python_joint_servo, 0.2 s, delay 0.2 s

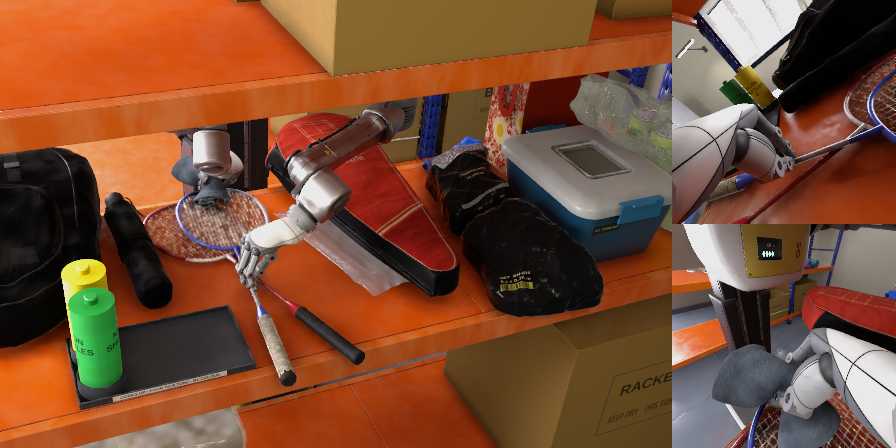R joints 69 70 -75 135 129 -69 -38, 313 -193 42, -46 -23 -86, -44 90 -1, 11, tips 15 28 135, 26 55 136, 7 55 137, -11 51 129. L joints 81 13 -74 66 106 -36 -30, 678 -234 31, 1 -28 -96, -10 95 -28, 0, tips 18 -46 133, 25 -56 136, 7 -57 137, -11 -54 131. Torso joints 684. Base. Camera 1938 -734 1064, -73 40 -55, 45 89 5
right.servo_j([1.204, 1.218, -1.317, 2.352, 2.248, -1.211, -0.669])
right.gripper.move(0.011)
right.move_thumb(0.015, 0.028, 0.135)
right.move_index(0.026, 0.055, 0.136)
right.move_middle(0.007, 0.055, 0.137)
right.move_ring(-0.011, 0.051, 0.129)
left.servo_j([1.414, 0.235, -1.288, 1.151, 1.847, -0.627, -0.521])
left.gripper.move(0.000)
left.move_thumb(0.018, -0.046, 0.133)
left.move_index(0.025, -0.056, 0.136)
left.move_middle(0.007, -0.057, 0.137)
left.move_ring(-0.011, -0.054, 0.131)
torso.move(0.684)
base.move(0.000, 0.000, 0.000)

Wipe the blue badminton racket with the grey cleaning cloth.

right.servo_j([1.233, 1.094, -1.292, 2.213, 2.187, -1.146, -0.629])
right.gripper.move(0.000)
right.move_thumb(0.022, 0.079, 0.111)
right.move_index(0.017, 0.027, 0.121)
right.move_middle(0.005, 0.037, 0.127)
right.move_ring(-0.011, 0.049, 0.128)
left.servo_j([1.405, 0.227, -1.291, 1.135, 1.846, -0.629, -0.532])
left.move_thumb(0.017, -0.047, 0.132)
left.move_index(0.024, -0.051, 0.134)
left.move_middle(0.006, -0.050, 0.134)
left.move_ring(-0.011, -0.053, 0.131)
torso.move(0.686)
